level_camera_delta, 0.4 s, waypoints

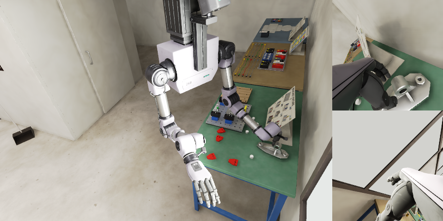R 66 747 411, 9 84 -54, 37 -53 -77, 96, tips 15 -12 123, 26 105 124, 5 106 125, -16 106 122, -40 102 103. L 622 1075 940, 0 100 0, -68 0 -74, 48, tips 15 -15 124, 23 -79 125, 5 -78 125, -11 -40 66, -27 -38 59. Base. Camera 1152, -8 60 80, 99 13 0

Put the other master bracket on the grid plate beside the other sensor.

R500500500 L499562501500500500499t500500500i500500500m500500500r500500499l500500500
